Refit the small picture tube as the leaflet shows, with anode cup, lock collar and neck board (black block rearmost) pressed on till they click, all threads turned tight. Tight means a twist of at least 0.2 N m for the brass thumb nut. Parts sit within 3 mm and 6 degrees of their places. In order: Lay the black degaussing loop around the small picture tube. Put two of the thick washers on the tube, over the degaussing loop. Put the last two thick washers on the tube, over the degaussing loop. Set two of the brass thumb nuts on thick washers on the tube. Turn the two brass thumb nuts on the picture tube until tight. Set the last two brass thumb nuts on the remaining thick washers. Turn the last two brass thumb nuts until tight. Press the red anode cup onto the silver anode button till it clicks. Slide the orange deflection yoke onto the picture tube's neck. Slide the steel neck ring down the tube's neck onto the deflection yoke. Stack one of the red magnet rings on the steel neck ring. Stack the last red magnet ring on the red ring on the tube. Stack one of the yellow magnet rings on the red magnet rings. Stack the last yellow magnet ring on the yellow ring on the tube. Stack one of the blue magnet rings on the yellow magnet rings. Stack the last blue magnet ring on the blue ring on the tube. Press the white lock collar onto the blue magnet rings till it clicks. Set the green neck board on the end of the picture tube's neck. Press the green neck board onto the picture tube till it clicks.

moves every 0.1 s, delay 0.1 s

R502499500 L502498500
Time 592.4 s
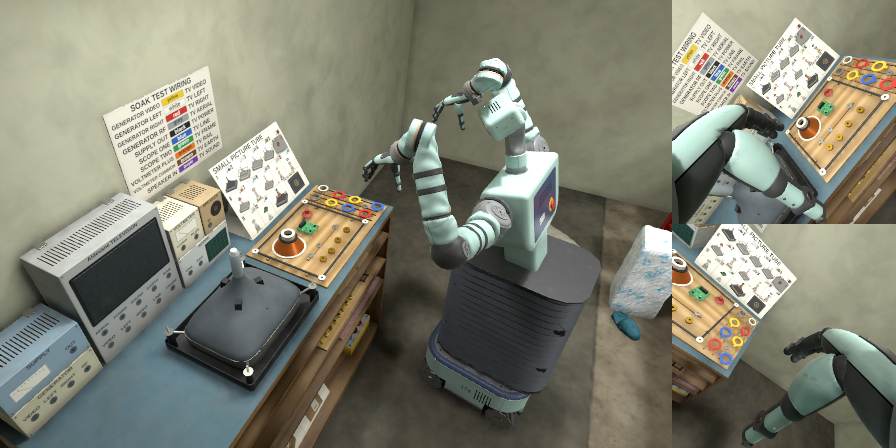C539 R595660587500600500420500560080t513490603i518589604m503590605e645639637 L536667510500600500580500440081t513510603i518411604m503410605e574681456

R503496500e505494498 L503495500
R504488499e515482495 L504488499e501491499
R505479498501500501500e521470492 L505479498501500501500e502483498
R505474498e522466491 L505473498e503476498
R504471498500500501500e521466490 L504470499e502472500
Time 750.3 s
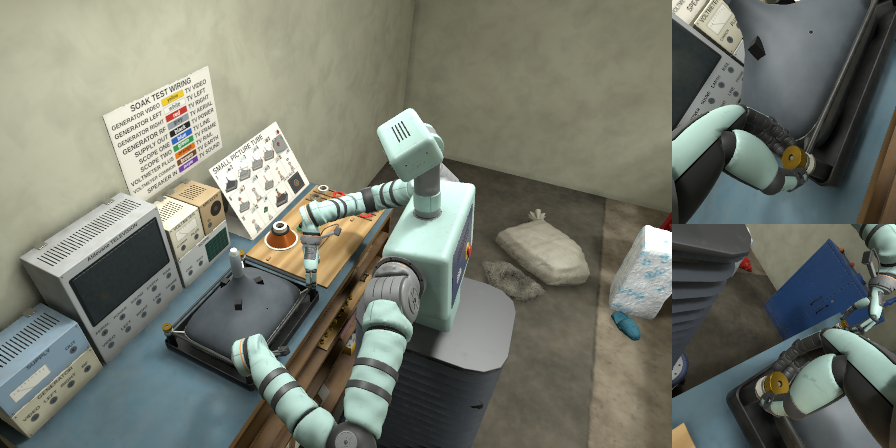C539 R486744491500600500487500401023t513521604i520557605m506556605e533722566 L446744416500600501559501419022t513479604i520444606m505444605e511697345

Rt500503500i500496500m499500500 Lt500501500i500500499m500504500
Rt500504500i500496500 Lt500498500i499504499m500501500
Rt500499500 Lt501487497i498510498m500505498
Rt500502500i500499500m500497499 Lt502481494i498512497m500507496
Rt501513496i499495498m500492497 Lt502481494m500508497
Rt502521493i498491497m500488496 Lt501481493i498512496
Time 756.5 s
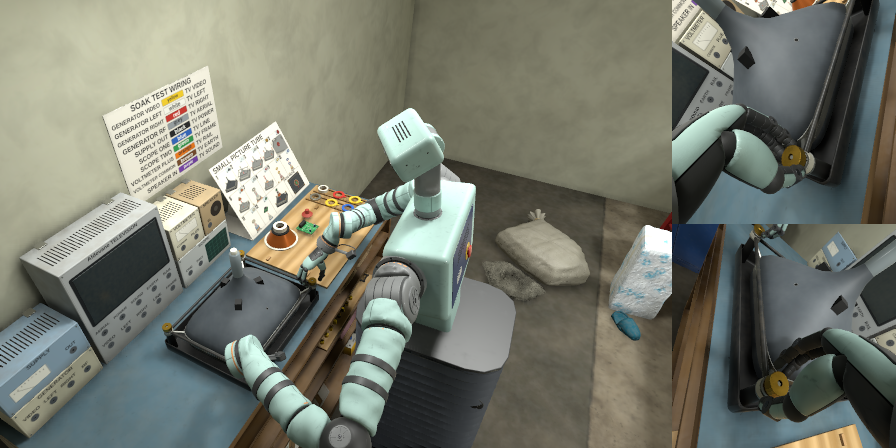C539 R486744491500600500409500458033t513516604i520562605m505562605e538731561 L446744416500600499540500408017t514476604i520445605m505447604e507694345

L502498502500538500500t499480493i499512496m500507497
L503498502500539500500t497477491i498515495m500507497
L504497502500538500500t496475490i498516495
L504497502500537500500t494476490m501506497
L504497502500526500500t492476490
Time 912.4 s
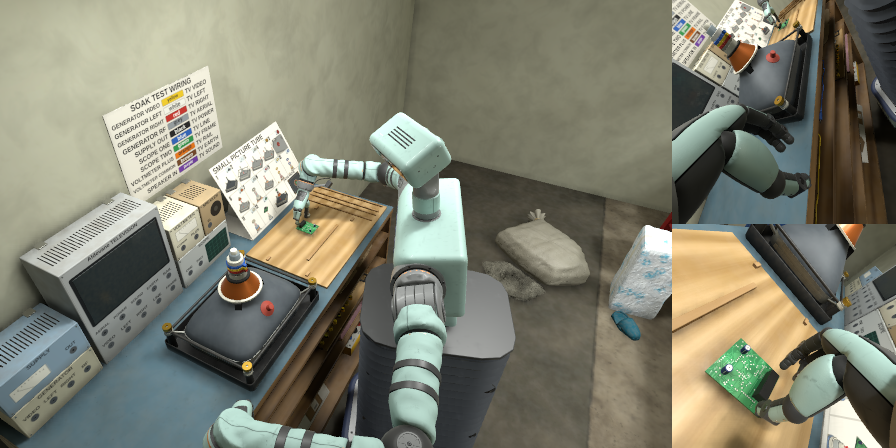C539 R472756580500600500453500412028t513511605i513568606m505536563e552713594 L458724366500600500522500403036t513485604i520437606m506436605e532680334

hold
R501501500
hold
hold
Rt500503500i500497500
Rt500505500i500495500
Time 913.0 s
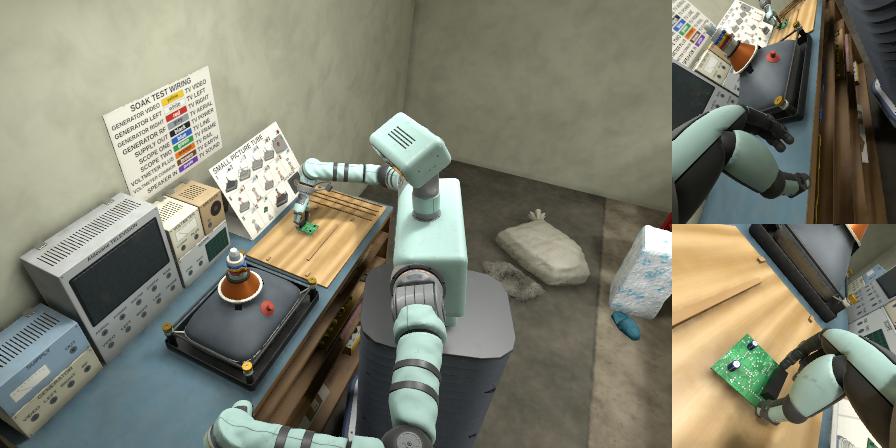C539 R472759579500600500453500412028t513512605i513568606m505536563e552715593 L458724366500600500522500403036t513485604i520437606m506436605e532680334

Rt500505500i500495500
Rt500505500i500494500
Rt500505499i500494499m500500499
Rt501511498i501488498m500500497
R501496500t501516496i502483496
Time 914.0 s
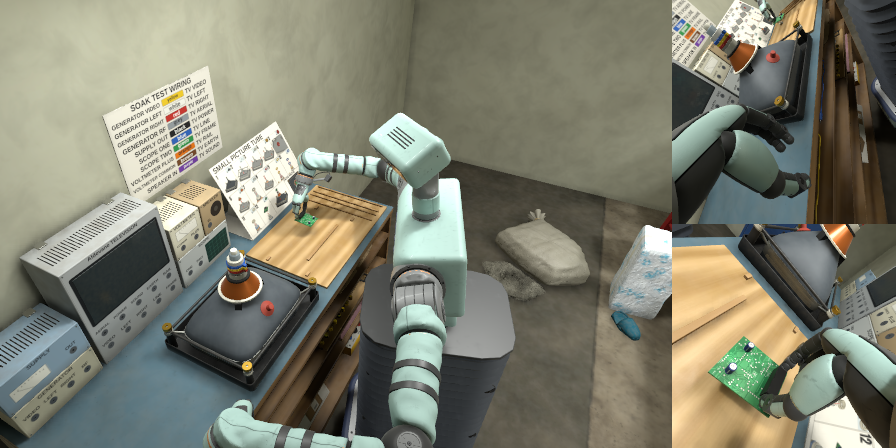C539 R470742576500600501453500412017t513519604i513560605m505536557e551707596 L458724366500600500522500403036t513485604i520437606m506436605e532680334

R489460465
R486465459t501516496m500500498
R485467456
R485468455
R486469455m500501498e467493490
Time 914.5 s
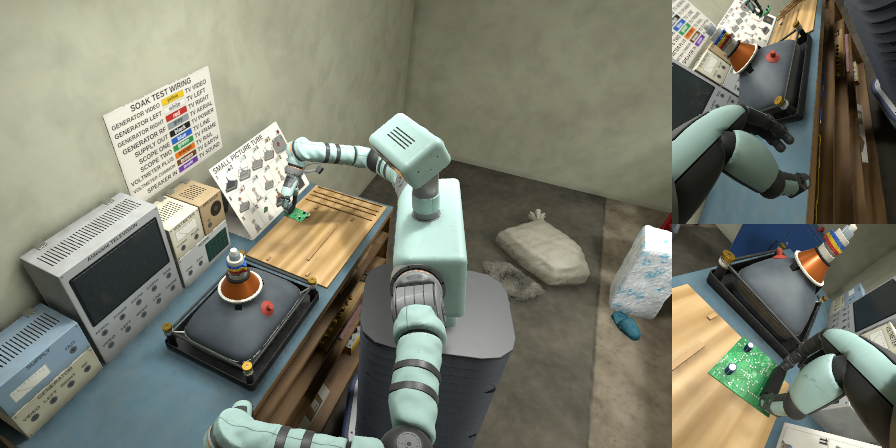C539 R462723554500600501453501412017t513519604i513560605m505536555e538699596 L458724366501600500522500403036t513485604i520437606m506436605e532680334

R486469456e465493487
R486469456499499500500
R485469455
R485469456
R486468456499500501500
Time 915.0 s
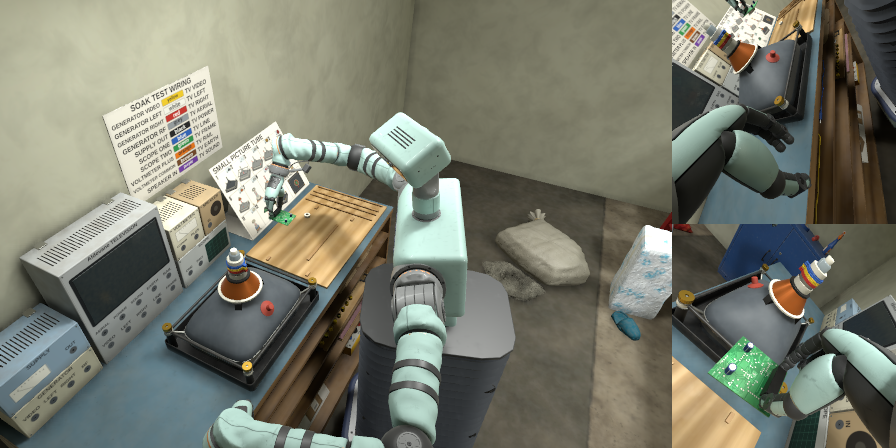C539 R454707529501600501454501411017t513519604i513560605m505537553e518692587 L458725365500600500522500403036t513485604i520437606m506436605e532680334

R486468456
R486468456
R486469457e466483468
R485469457499499501500
R485470457
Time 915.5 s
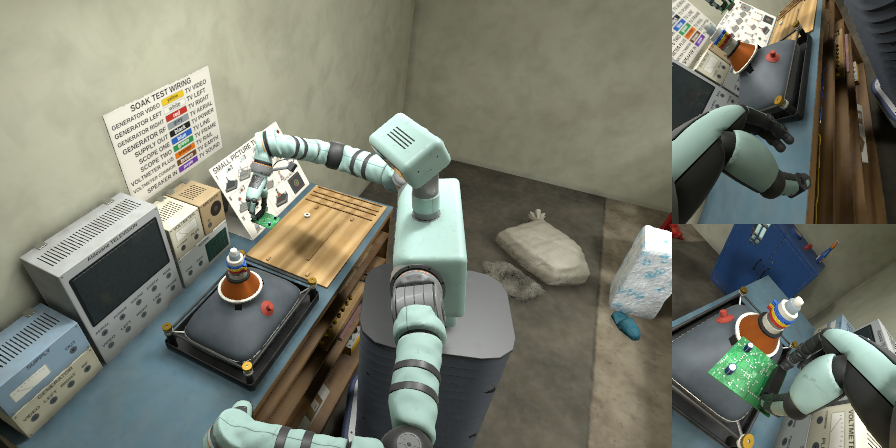C539 R445691505500600501454501411017t513519604i513560605m505537553e499681571 L458725365501600500522500403036t513485604i520437606m506436605e532680334

R484472455
R483477454
R481484453
R480492453
R483499463
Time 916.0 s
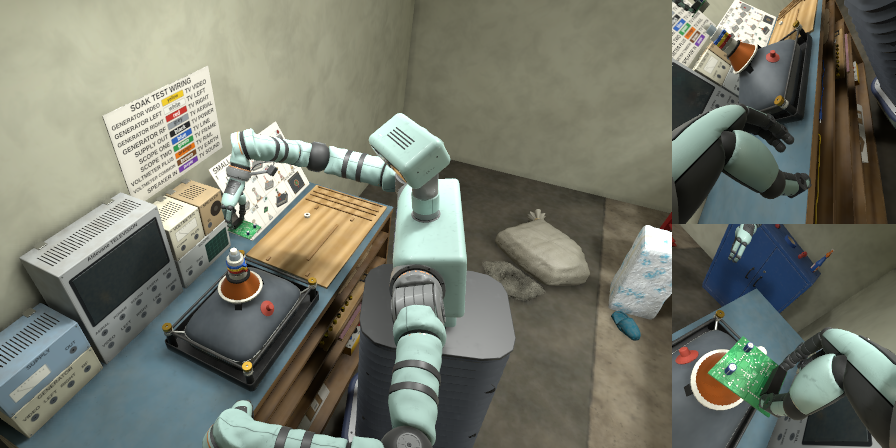C539 R436681482501600500454501411017t513519604i513560605m505537553e489671553 L458725365500600500522500403036t513485604i520437606m506436605e532680334

R488504475
R494503488
hold
R501499501
Rt502516496
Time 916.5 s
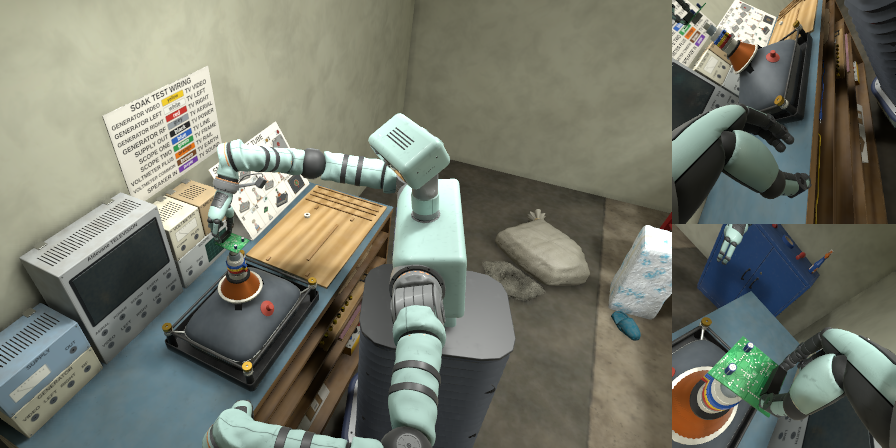C539 R431682472500600500454500411017t513519604i513560605m505537553e486670541 L458724365500600500522500403036t513485604i520437606m506436605e532680334

R501500501
R500502501499501498500
R499505502498503495500
R500507502498504494500
R500507502498503495500
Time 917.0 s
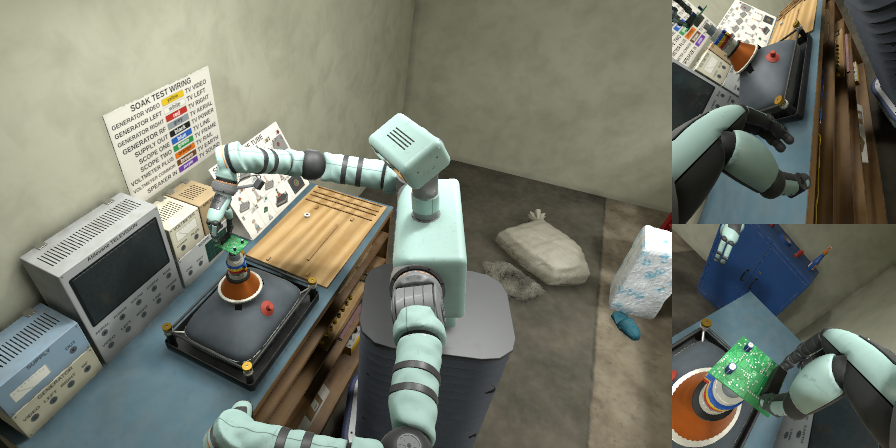C539 R431685472506600498451501413017t513519604i513560605m505537553e485671540 L458725365500600500522500403036t513485604i520437606m506436605e532680334

R501506502498502497500
R501506501
R501506501500500499500
R502505501
R502502500
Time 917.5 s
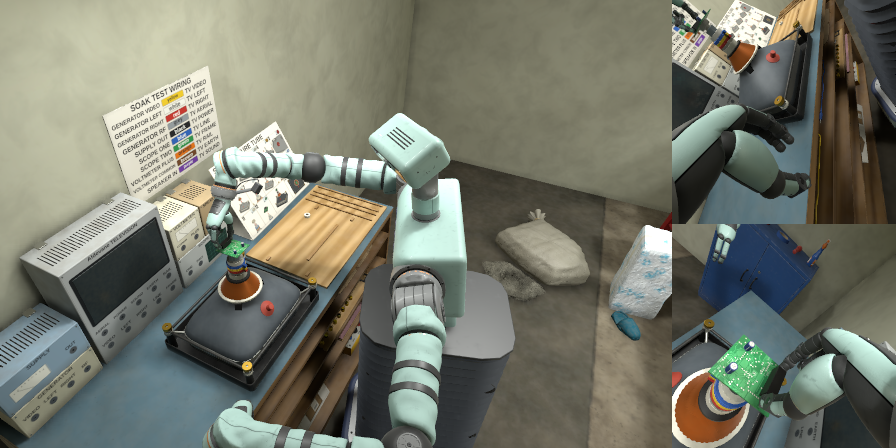C539 R431689472509599496450502413017t513519604i513560605m505537553e485674541 L458725365500600500522500403036t513485604i520437606m506436605e532680334

hold
hold
R501500501t502512497i501489497
Rt501504499i500496499
Rt500499500i500501500
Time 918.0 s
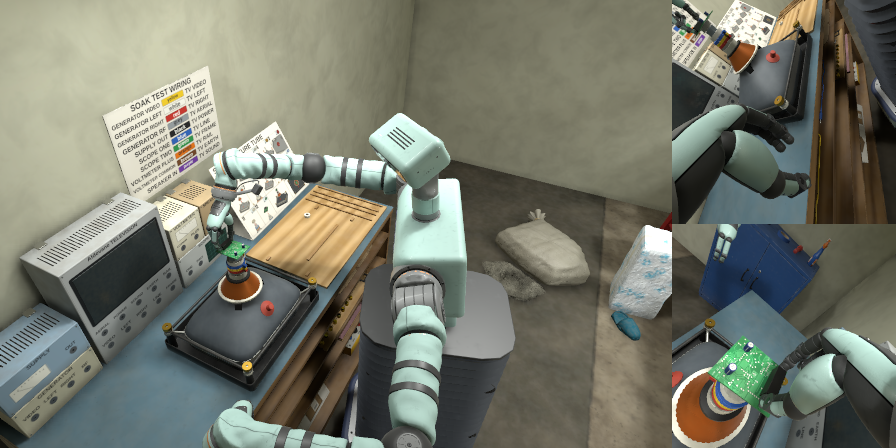C539 R431689472509600496450502413018t513518604i513560605m505537553e485674540 L458725365500600500522500403036t513485604i520437606m506436605e532680334

Rt500499500
Rt500499500i500502500
Rt500498500i500502500
Rt500497500i500504500
Rt500497500
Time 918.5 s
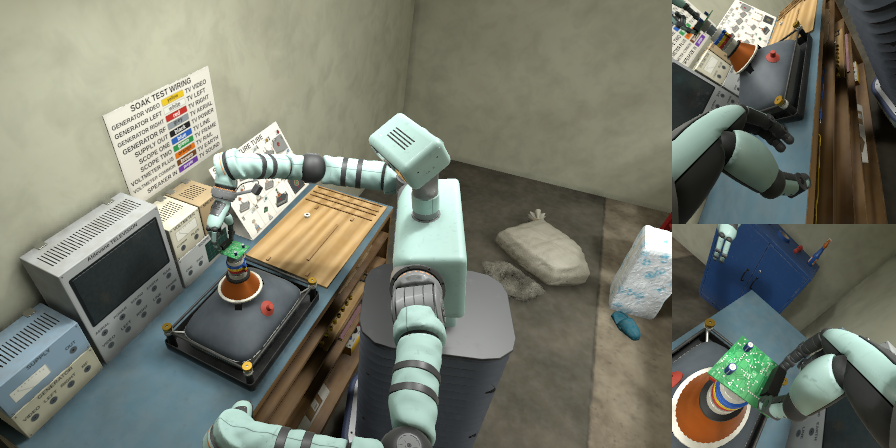C539 R431689472509600496450502413021t513516604i513562605m505537553e485674541 L458725365500600500522500403036t513485604i520437606m506436605e532680334

Rt500497500i500504500
Rt500497500
R503498500500500501500t500497500
R508498498500499504500
R512497496500497506500t500499500i500500501
R514496496500496507500t500501500i500499500m500499504
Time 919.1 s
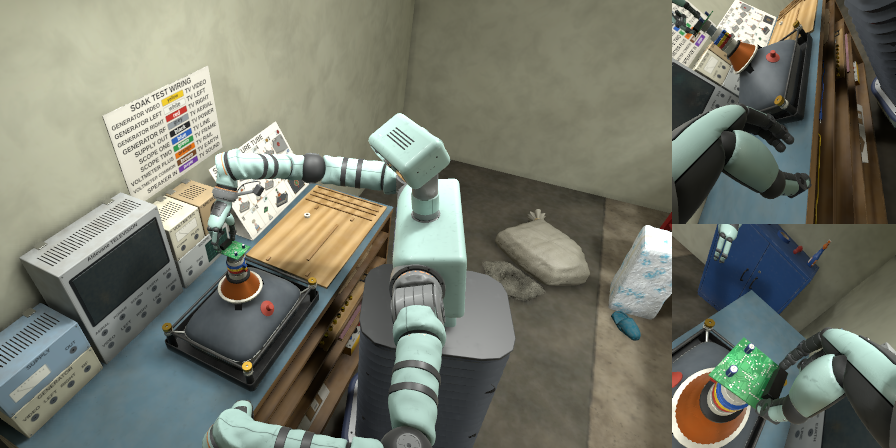C539 R432689471505600497451500413027t513512604i513566605m505537553e486675543 L458725365501600500522500403036t513485604i520437606m506436605e532680334

R513496496501497506500m500499506
R508497497m500499507
R503498499500499501500m500500505
Rm500500504
hold
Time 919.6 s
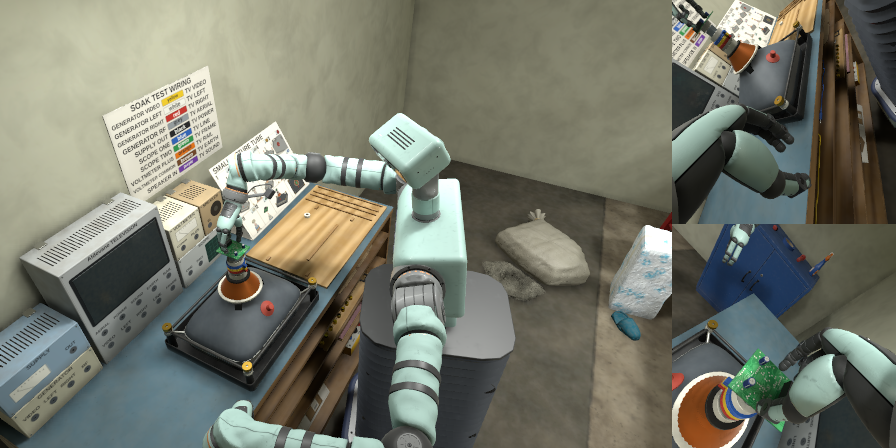C539 R436688469498600498455497411025t513513604i513565605m505536560e486676544 L458725365500600500522500403036t513485604i520437606m506436605e532680334

hold
hold
R503498502
hold
hold
R502499501
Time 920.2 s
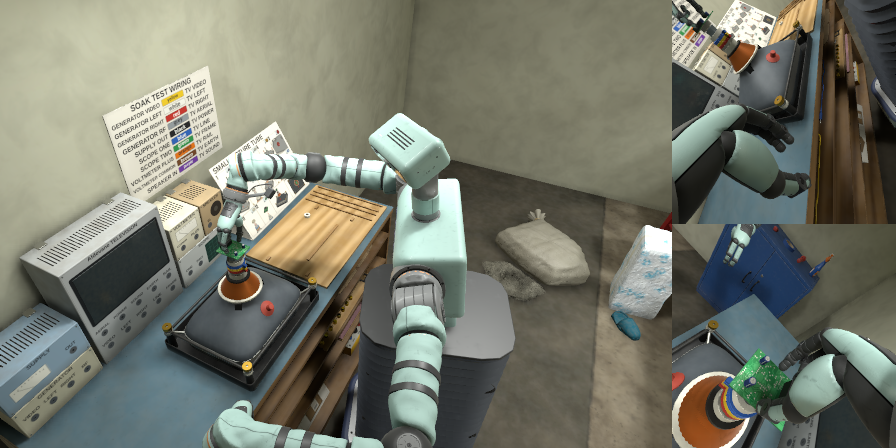C539 R436688470499600498455497411025t513513604i513565605m505536562e486676544 L458725365500600500522500403036t513485604i520437606m506436605e532680334

hold
hold
Rt500505500i500496500
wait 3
Rt500507499i500493499m500500499
Rt500501500i499500500m500501500
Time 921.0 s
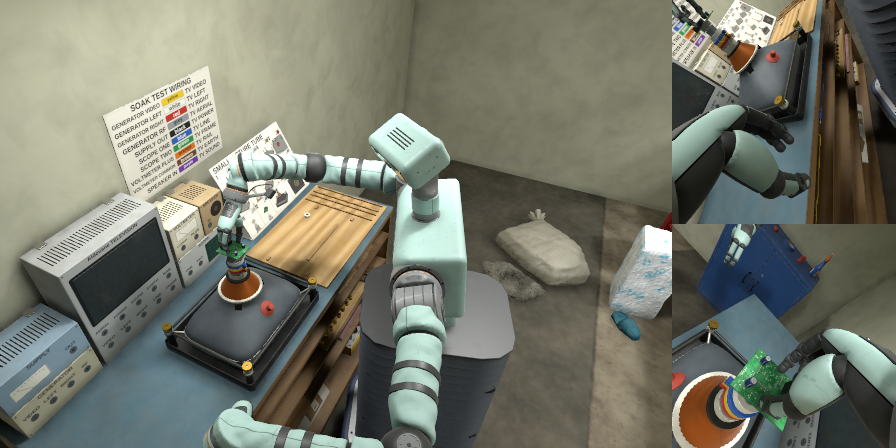C539 R436688470499600498455497411017t513519604i513560605m505536562e486676544 L458725365500600500522500403036t513485604i520437606m506436605e532680334

Rt500506499i500494499m500500499
Rt500498501i500502501m500500501
R501500501
R501502501
R502504501
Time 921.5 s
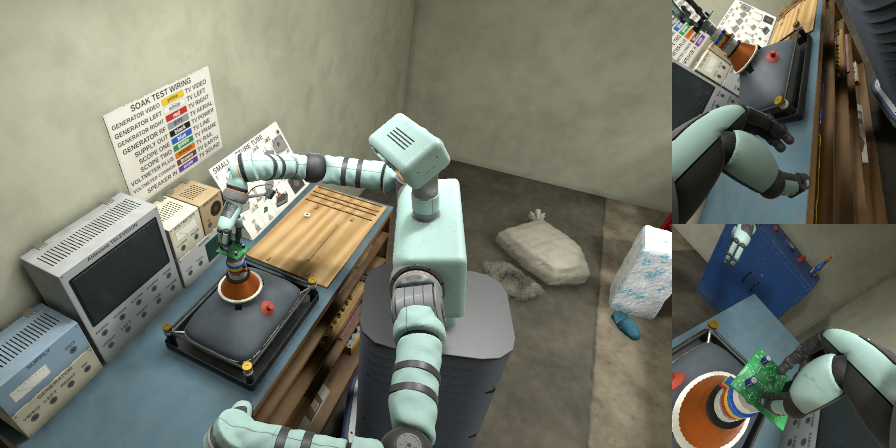C539 R436689469499600498455497411016t513519605i513560605m505536562e486676544 L458725365500600500522500403036t513485604i520437606m506436605e532680334

R502505502t500499500
R501507502
R501509501t500498500i499500500
R500510501t500497500
R500510501
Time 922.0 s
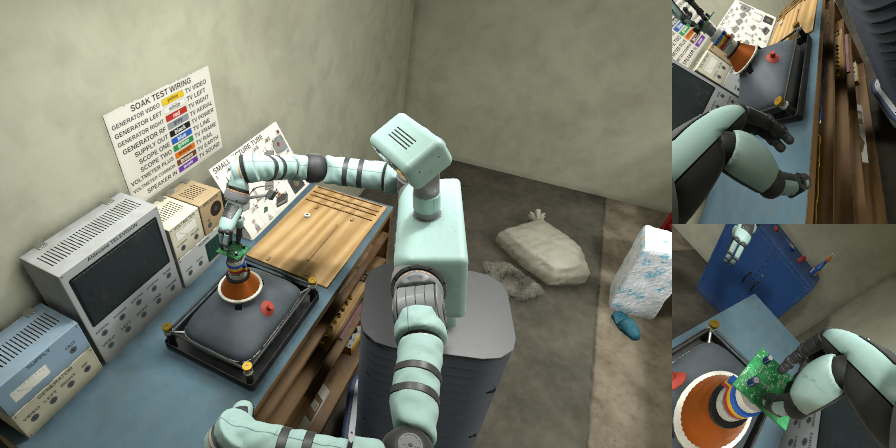C539 R437689470498600498455497411015t511520604i512561605m505536563e486677545 L458724365500600500522500403036t513485604i520437606m506436605e532680334

R500506501t502496501
R499499501
R500495501
Rt502496501i501499500
Rt500499501
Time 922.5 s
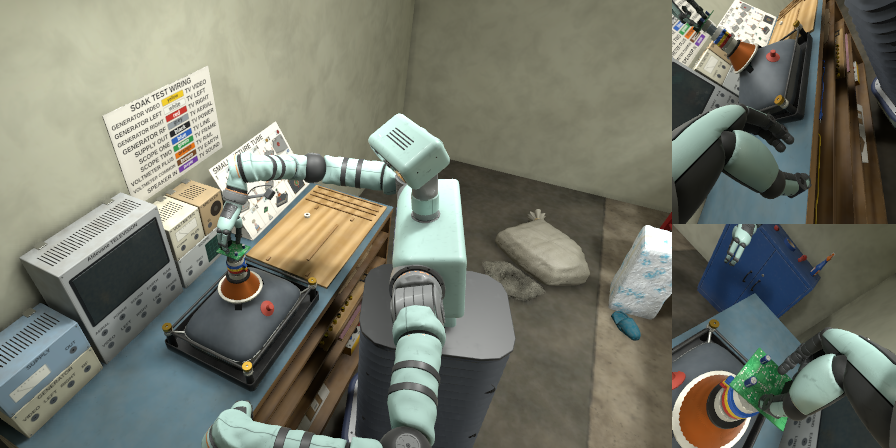C539 R436689470499600498455498411019t513517605i512560606m505536563e486676545 L457725365501600500522500403036t513485604i520437606m506436605e532680334

Rt499501500
hold
Rt499496500i499506500
R500499501t500495500i500507500
hold
